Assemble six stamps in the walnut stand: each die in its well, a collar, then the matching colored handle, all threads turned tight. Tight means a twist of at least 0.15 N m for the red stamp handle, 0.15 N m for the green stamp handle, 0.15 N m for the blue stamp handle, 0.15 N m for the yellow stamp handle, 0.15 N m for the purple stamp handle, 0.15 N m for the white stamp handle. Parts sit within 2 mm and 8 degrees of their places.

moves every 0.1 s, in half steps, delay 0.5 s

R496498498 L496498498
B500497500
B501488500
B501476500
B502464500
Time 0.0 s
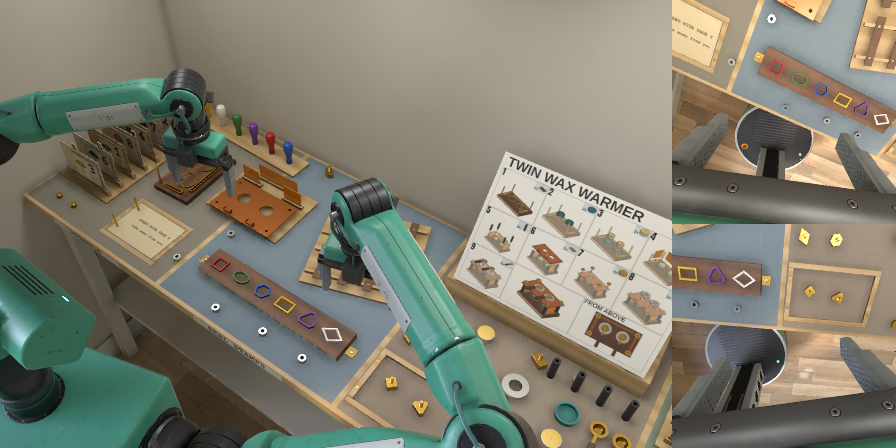C546 R507714418501600500593499464110e542679334 L431713484499600500593501463110e339671475

B502455500
B503446500
B503441500
B503438500
R499498498 B503437499
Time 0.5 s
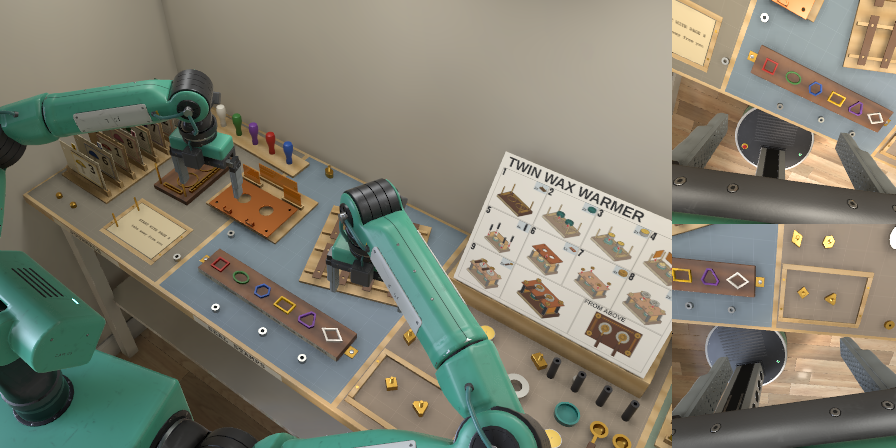C546 R515714415501600500593499464110e551679331 L439713482499600500593501463110e349671472

B503438499
B503442500
B503448500
B502456500
B502465500
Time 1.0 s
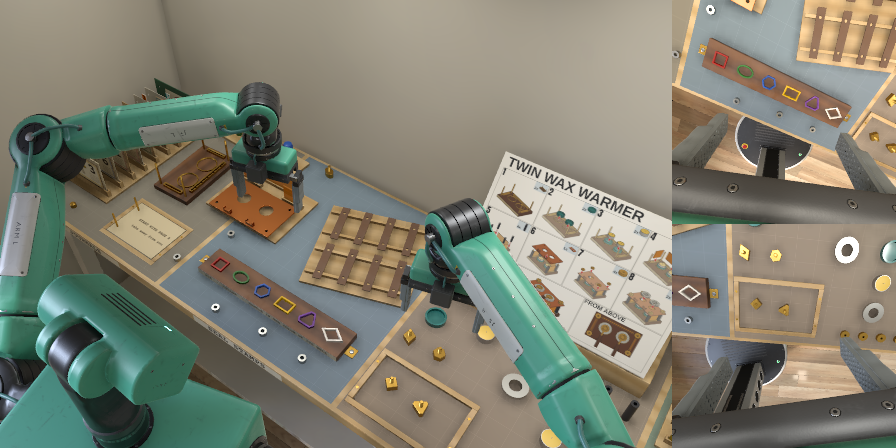C546 R547714405501600500593499464110e582679320 L471713471499600500593501463110e380671462

B501476500
B501488499
hold
hold
hold
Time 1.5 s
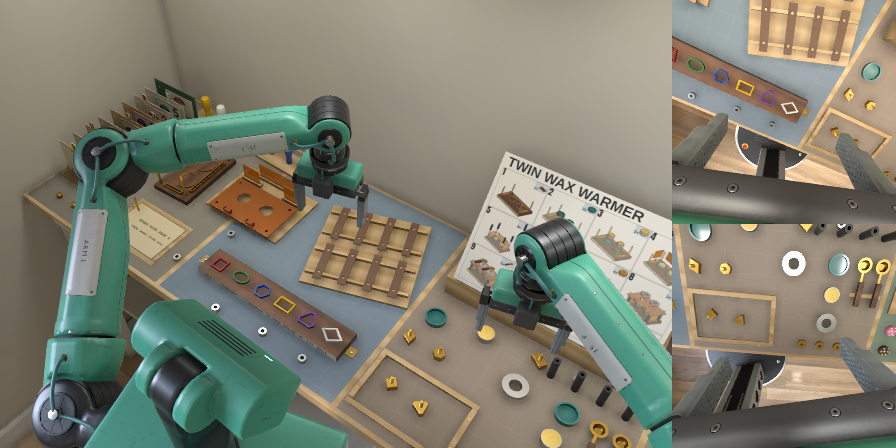C546 R573714396500600500593500464110e608679312 L497713462499600500593501463110e405671453

hold
R502500496 L502498496
hold
R493500501
R487506503499500498500
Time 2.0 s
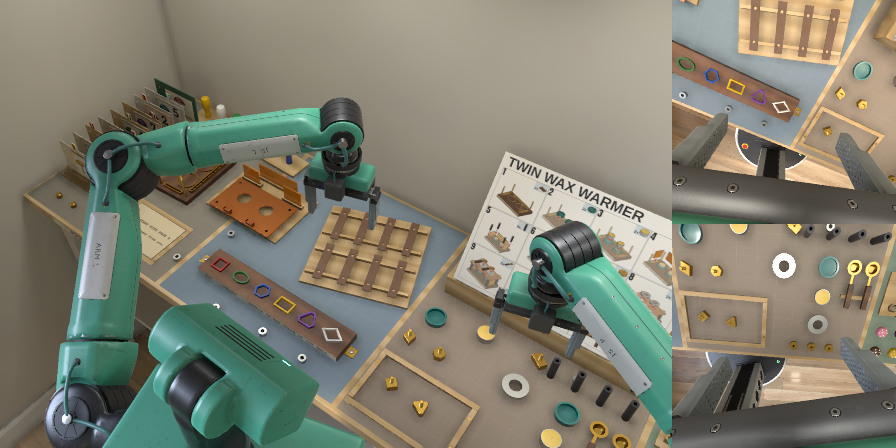C546 R575714395501600500593499463110e611679311 L499713462499600500593501463110e408671453

R484512505498500497500e503502523
R482516507496500495500e505508529
R478522507496498495500e505508535
R472526507496498495500e506510536
R468530508498500494500e507514541
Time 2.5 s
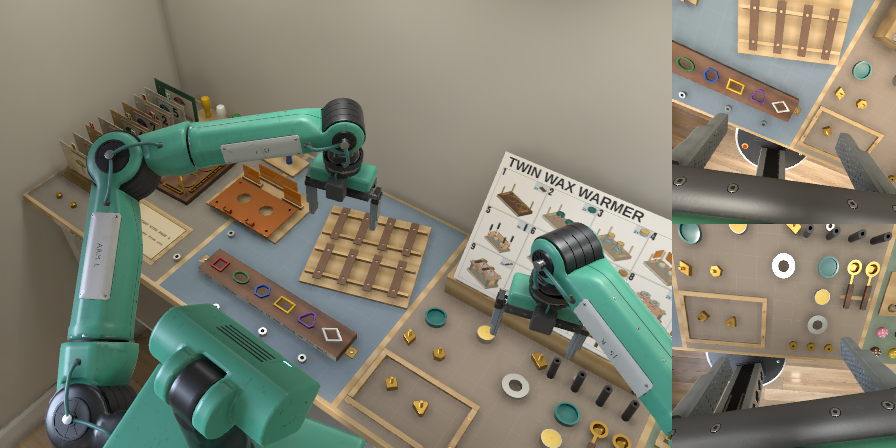C546 R575715395501600500593499463110e611679311 L500713461499600500593501463110e408671453

R465536507498498494500e506520546
R461538508496498495500e507524551
R458540505498498497500e507530553
R457542504499498498500e507536553
R456542502e507540551
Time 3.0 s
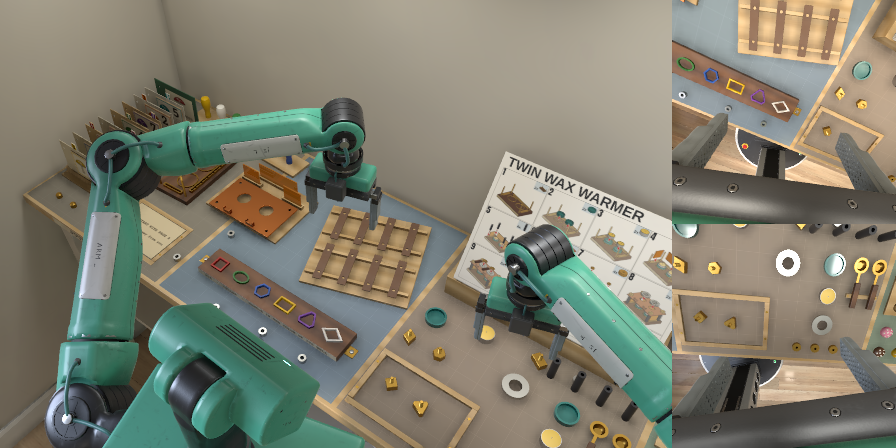C546 R569722398506600497593493464110e613681320 L500713461499600500593501463110e408671453

R454540501502498499500e504540550
R453540499e504546550
R453538496502500503500e503552546
R456536496e504552540
R461532496504500505500e502552534
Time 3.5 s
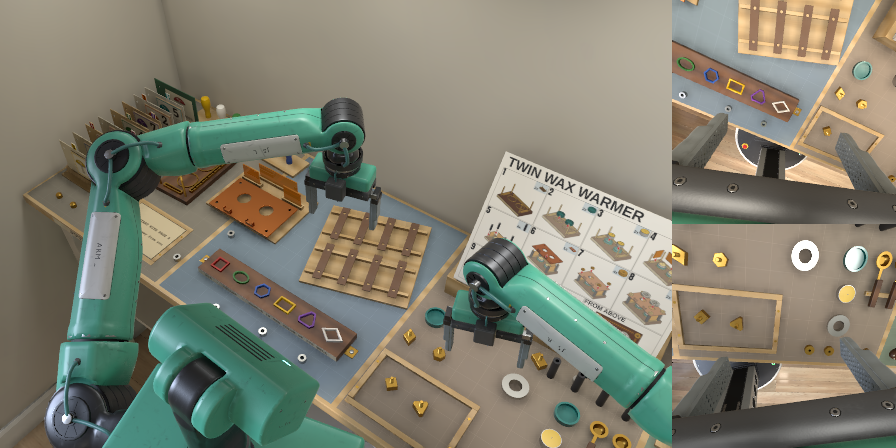C546 R558734400509599495594490466110e615690334 L500713461499600500593501463110e408671452

R461530493502500506500e502550529
R465526492502502506500e500548526
R468522492502502506500e501544520
R474516493504502505500e500538516
R479512493504502505500e500534510
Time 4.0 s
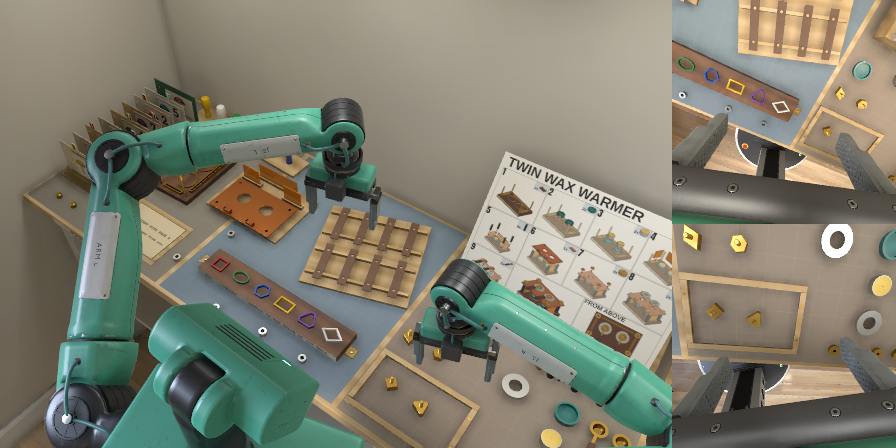C546 R546745400507600497594493466110e616703345 L500713461499600500593501463110e408671452

R483510495501502504500e499524508
R489506496e499520508
R493502498e498510507
hold
hold
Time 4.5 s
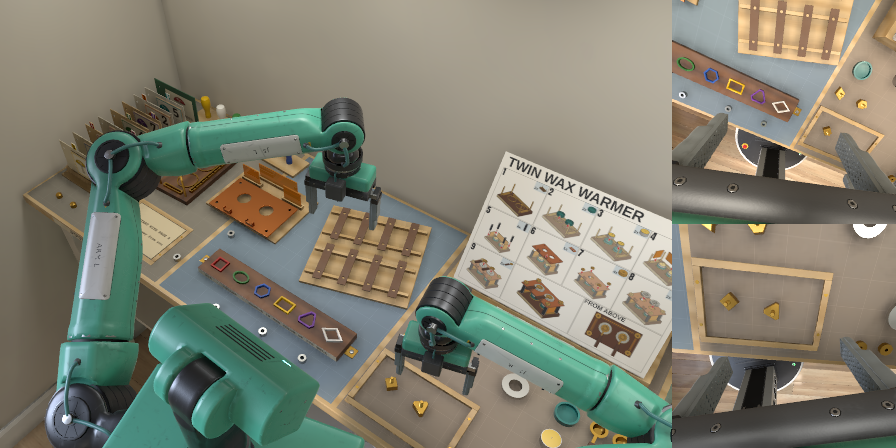C546 R538751398501600500593499464110e616714350 L500713461499600500593501463110e408671452

hold
hold
hold
hold
R496496498
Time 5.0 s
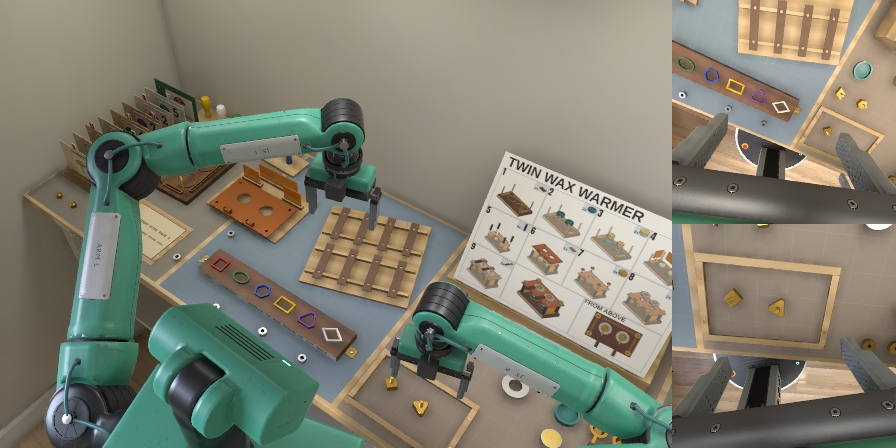C546 R537752398500600499593500464110e615716351 L500713461499600500593501463110e408671452

R495496497
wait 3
R500516503501500502460 L475488497
R501538507501500502460 L449480497
R502556509502500499460 L424482494
R503568513502500499460 L405488494e412504496
R503570513500502500470 L395494494e404508492
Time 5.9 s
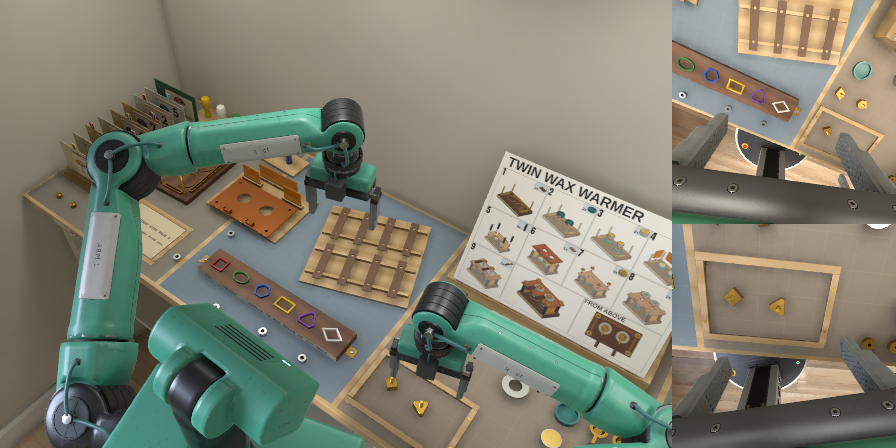C546 R537752397500600499593500464110e615716352 L500713461499600500593501463110e408671452

R503560510 L395496494500500500500e404514489
R502546509 L397498493e406518485
R501534504 L397498493e408522481
R498516501 L397498493e411526479
L395498494e412528473
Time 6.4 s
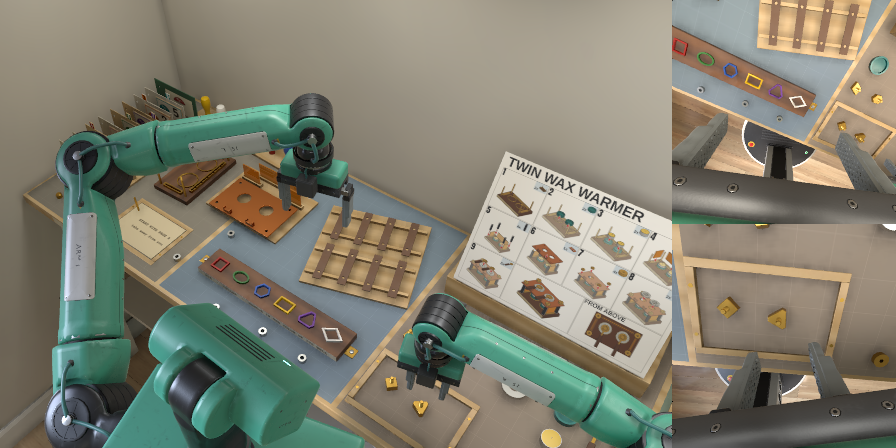C546 R538766400500600500593500464030e616725350 L482710461499600500593501463110e388671451

L397498493500500500500e414530469
L397498493e417534466
L397498493e422536463
L397500493e425540460
L400500493e429544459
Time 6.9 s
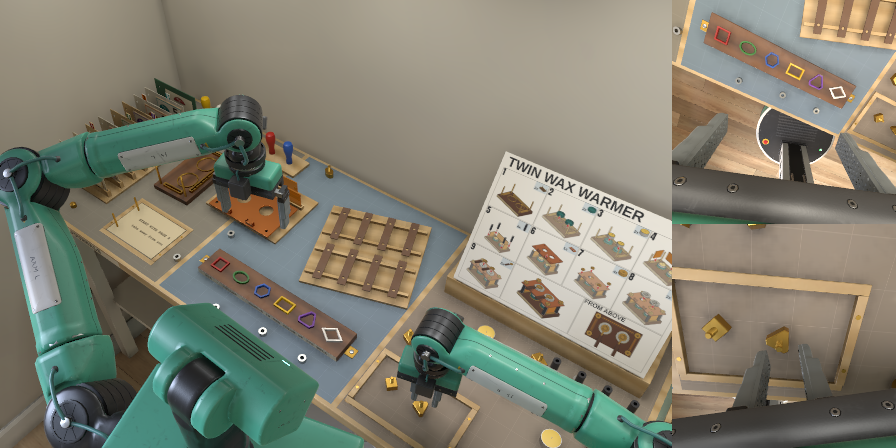C546 R539776402500600500593500463030e616729350 L453710459500600500593500463110e361677445

L400500493e434544456
L403504493e438546455
L413508493e449542459
L437512494
L461514496
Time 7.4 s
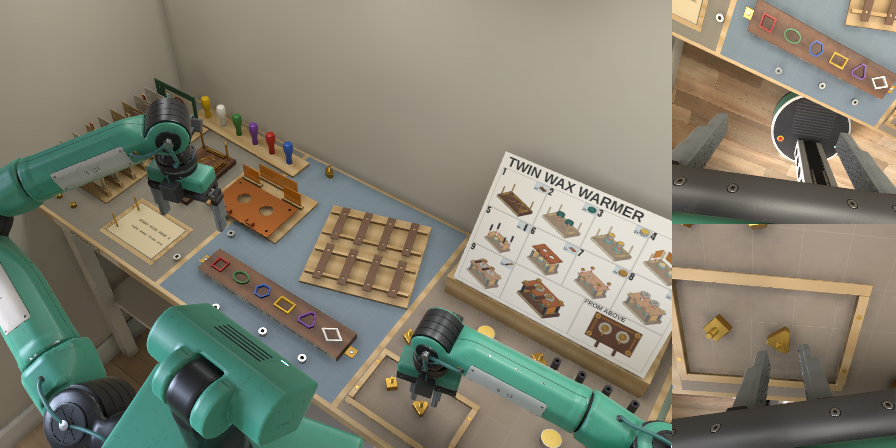C546 R539776402500600500593500463030e616729350 L425710458500600500593500463110e338688434

L482510497
hold
L500498497
hold
hold
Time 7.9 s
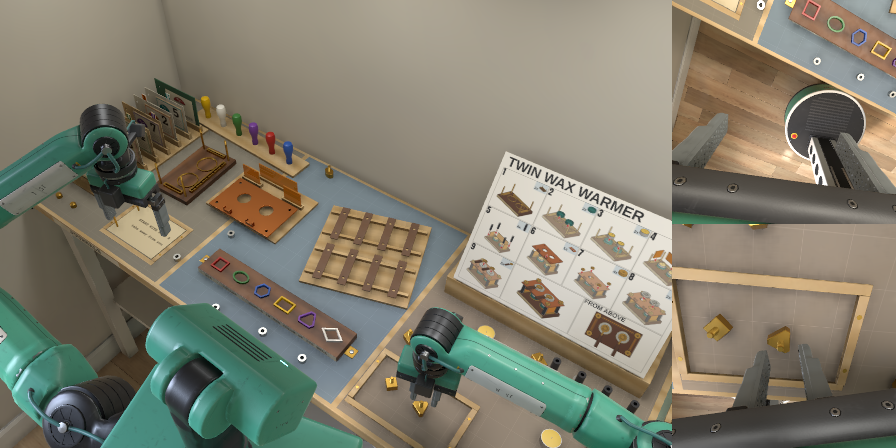C546 R539776402500600500593500463030e616729350 L402713457500600500593500463110e325699424

hold
L500496497
R503498498
L501496494
hold
L500498497
hold
R497508500
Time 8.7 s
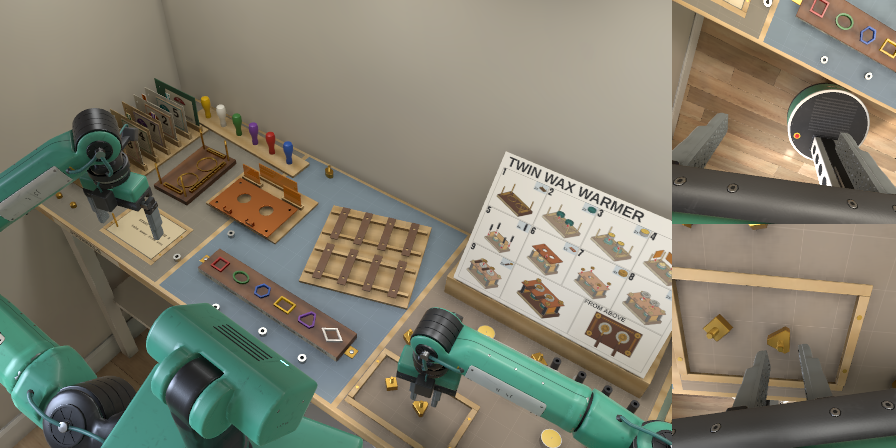C546 R539776402500600500593500463030e616729350 L401713457500600500593500463110e325700423

R493524501
R493532501
R497528500
R499516498
R500506497
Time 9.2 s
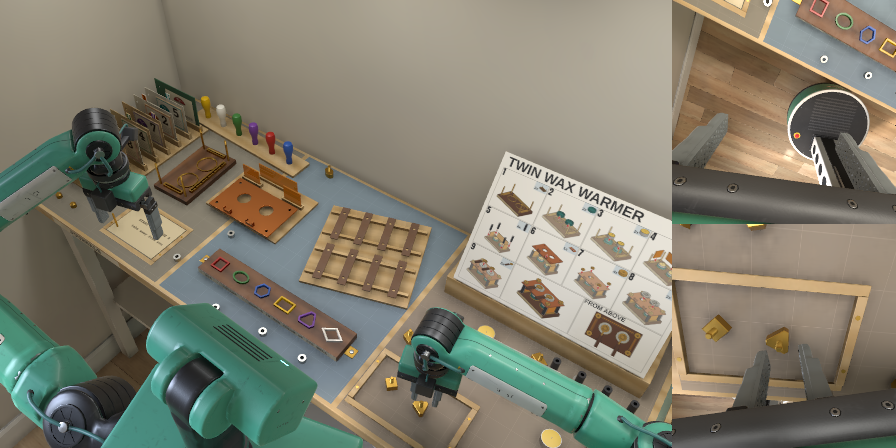C546 R539776403500600500593500463030e616729350 L401713457500600500593500463110e325700423

hold
hold
R500498497500500500470
hold
hold
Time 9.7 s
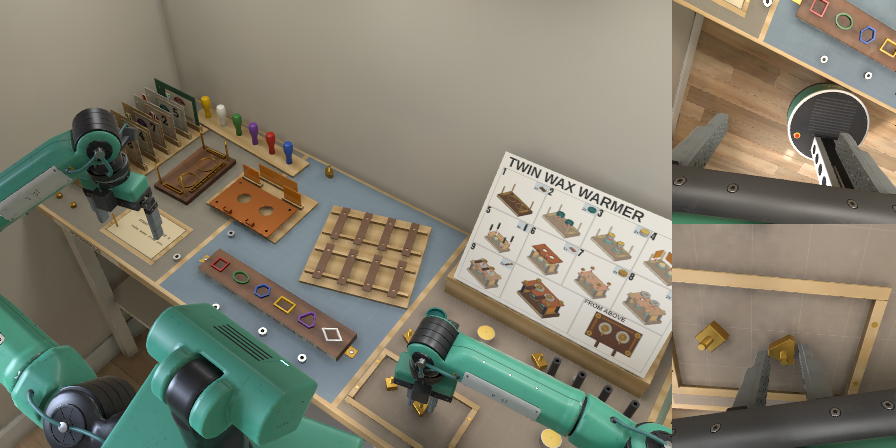C546 R538782403500600500593500463030e615732350 L401713457500600500593500463110e325700423

hold
R500486500
R500462500502498499500
R494438505500494500500
R480418516500490500500
R462422530500488500500e479456563
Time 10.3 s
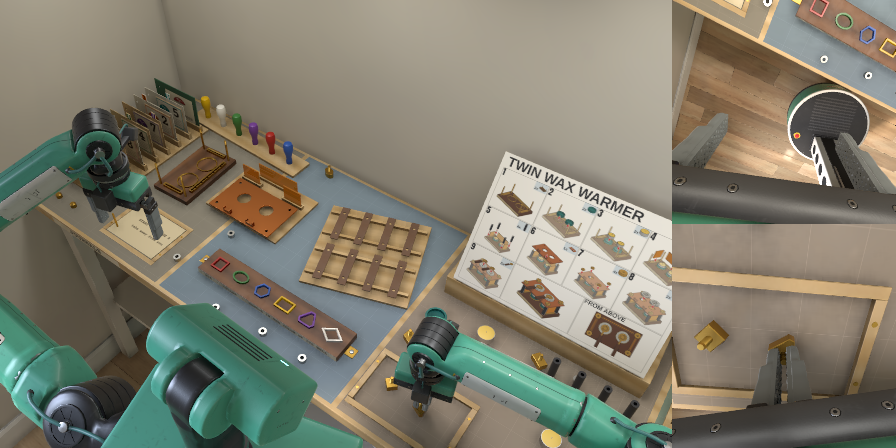C546 R538782403500600500593500463007e615732350 L401713457500600500593500463110e325700423

R446440545500488500500e465464584 Le500498500
R434460558500486500500
R427476563500484500500
R426488564503486500500
R427496563503486500500
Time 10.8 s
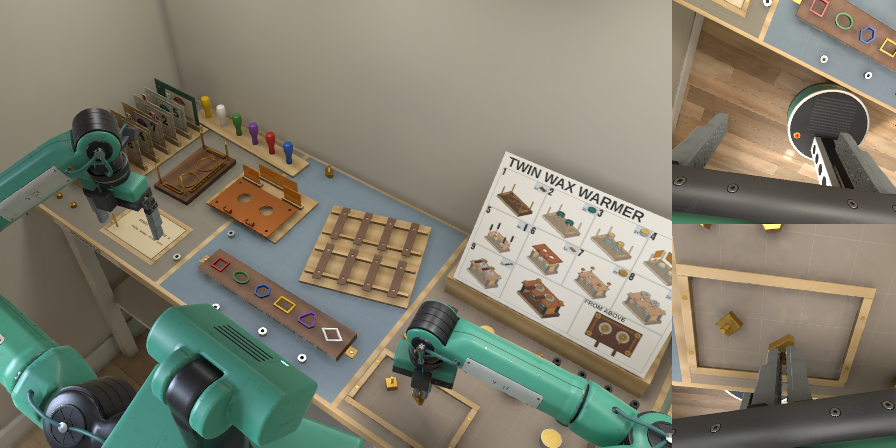C546 R535768406500600500595500468007e612724359 L401713456500600500593500463110e325700423

R426498561501484502500
R426498564501484502500
R426500564503484500500e427492566
R426502564502484499500e428492560
R426508564503486500500e422498557
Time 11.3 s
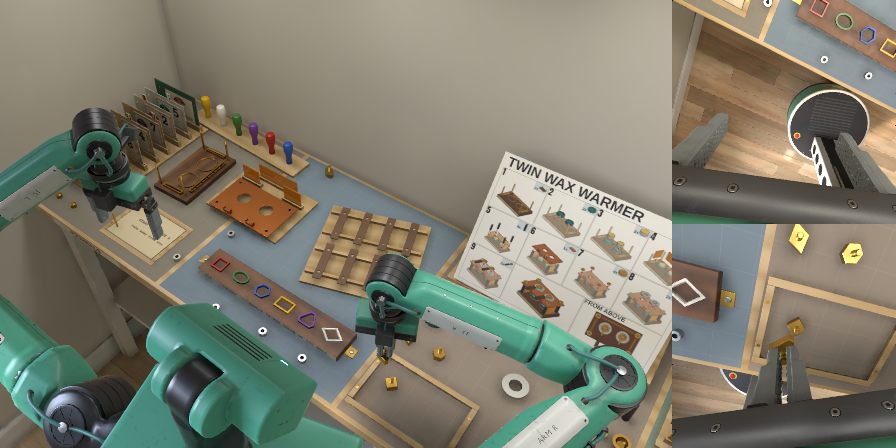C546 R516760422500600500598500481007e597721385 L401713457500600500593500463110e325699423

R429520562501486502500
R438534554501488502500
R452548543503490500500
R471550528503490500500
R487544513
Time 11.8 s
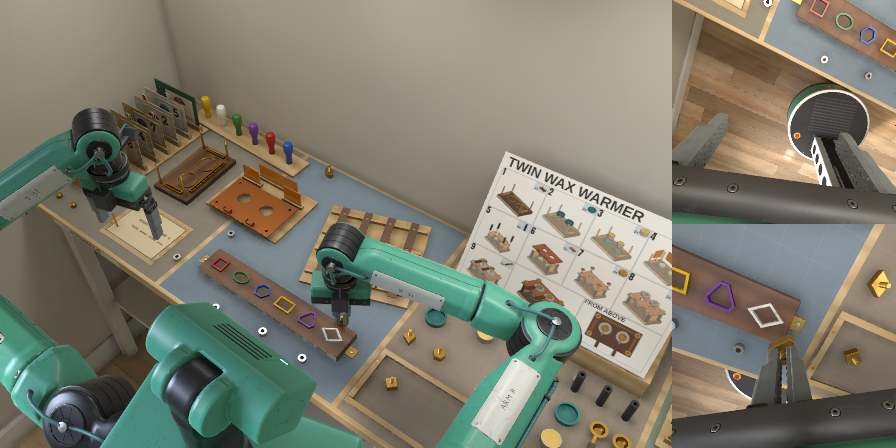C546 R492761443500600500600500498007e576719403 L400713457500600500593500463110e325699423

R497530502500496500500
R500512497500498500500
hold
hold
hold
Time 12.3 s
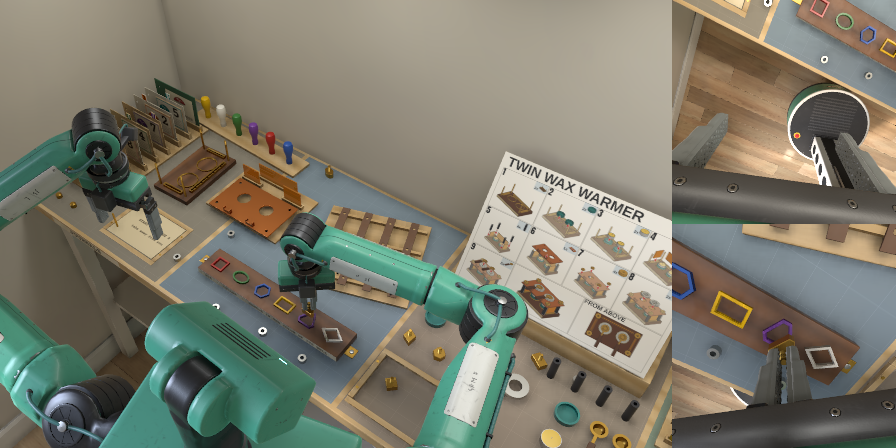C546 R481772453500600500600500507007e563725410 L400713457500600500593500463110e325699423

hold
hold
R503498498
hold
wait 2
R500500497
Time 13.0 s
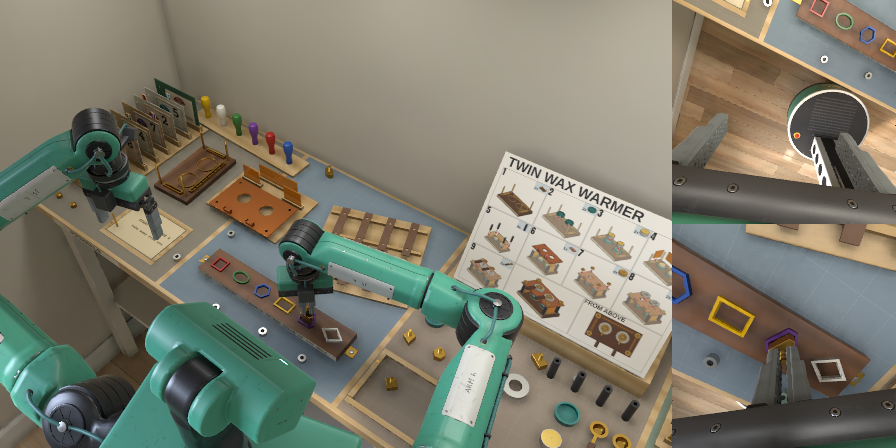C546 R480774453500600500600500508007e563726410 L401713457500600500593500463110e325699423

R501500494
R499502493
R498502494
R499506496
R500508497
R502508496
R502508496
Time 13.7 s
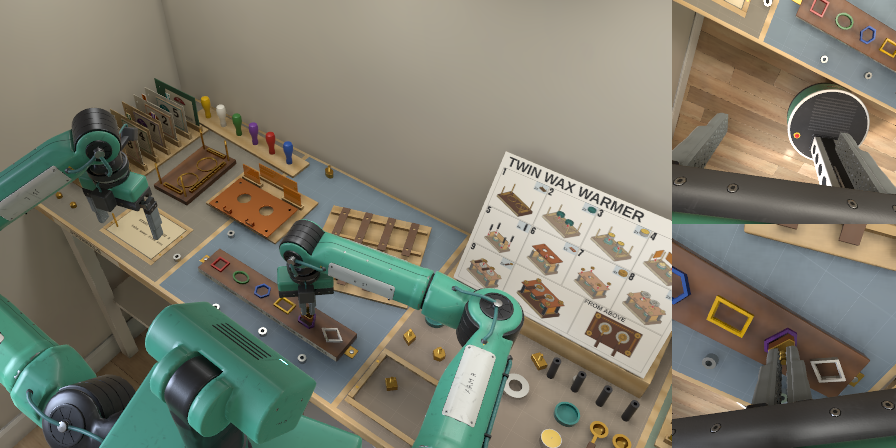C546 R480775453500600500600500508007e564726410 L401713457500600500593500463110e325699423

hold
hold
R502500499500502500524
hold
hold
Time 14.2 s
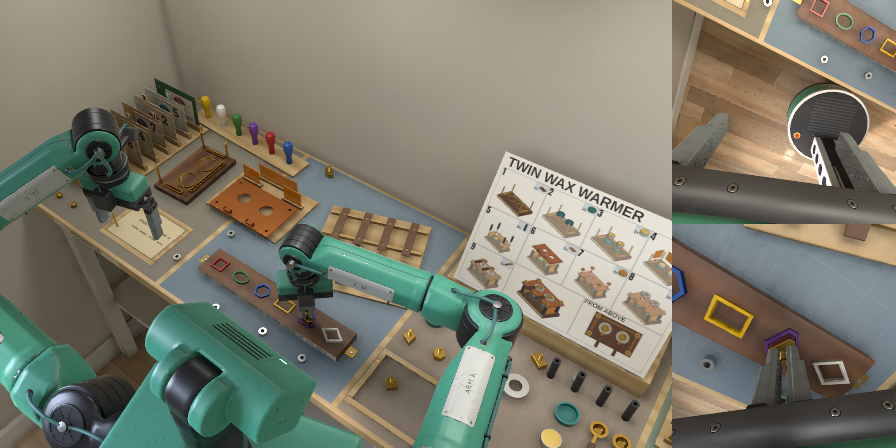C546 R480778452500600500600500508007e564728410 L401713457500600500593500463110e325699423

hold
hold
hold
hold
hold
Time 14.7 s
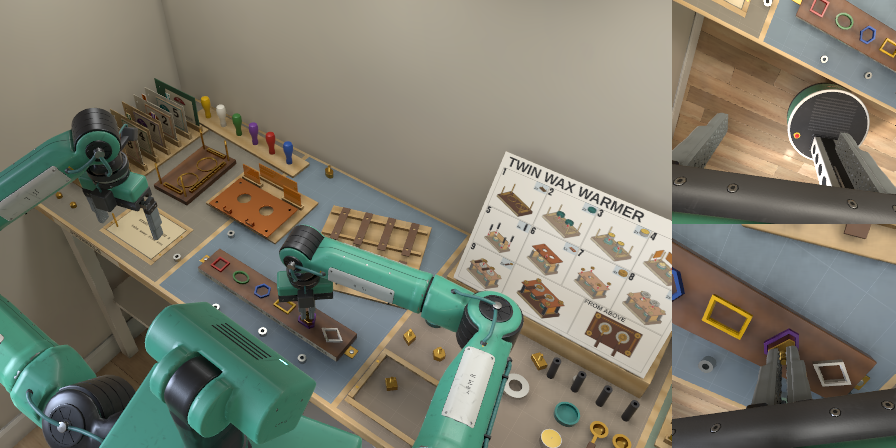C546 R480778452500600500600500507007e564728410 L401713457500600500593500463110e325699423

R500492497
R502472496
R509452495
R537446489500506500500
R568452479500512500500
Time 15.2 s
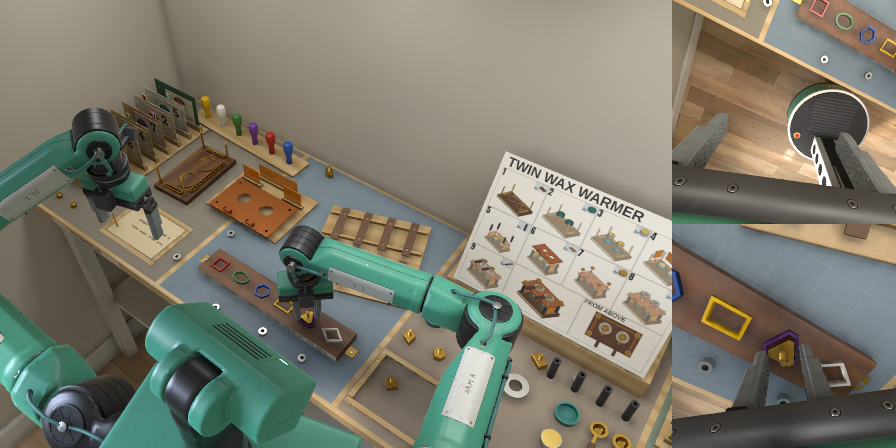C546 R480778453500600500600500507031e564728410 L401713457500600500593500463110e325699423

R587466474500514500500
R594480471500516500500
R596490470500516500500
R594496471500516500500
R593498472500518500500
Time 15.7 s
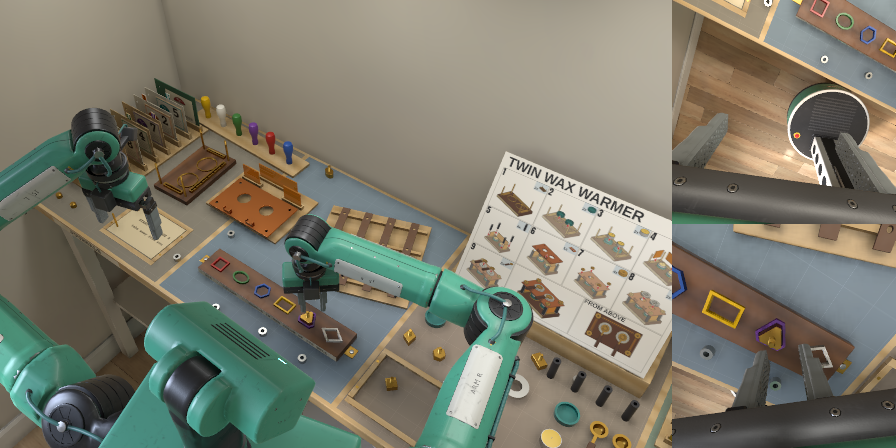C546 R490766450500600500600500501031e570722406 L400713457500600500593500463110e325699423

R596498472500518500500
R597500471500518500500
R594502471500518500500
R594504471499516498500
R593510472499516498500
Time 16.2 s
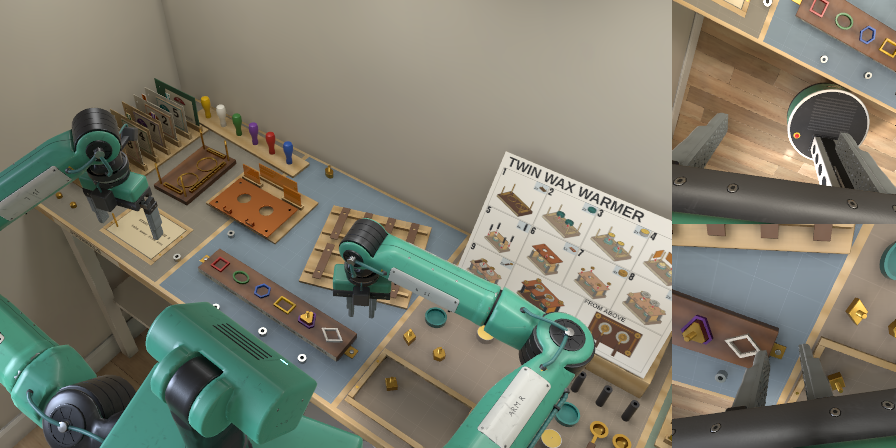C546 R514765443500600501599500487031e591722391 L401713457500600500593500463110e325699423

R584524477500514500500
R572536478500512500500
R546538484500510500500
R522534493500506500500
R508520497
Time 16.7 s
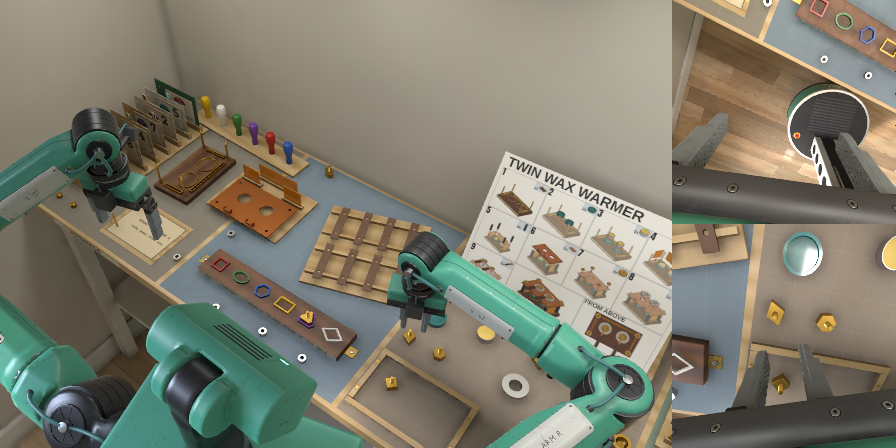C546 R540766436500600501596500470031e607723370 L401713457500600500593500463110e325699423

R502506499
hold
hold
hold
hold
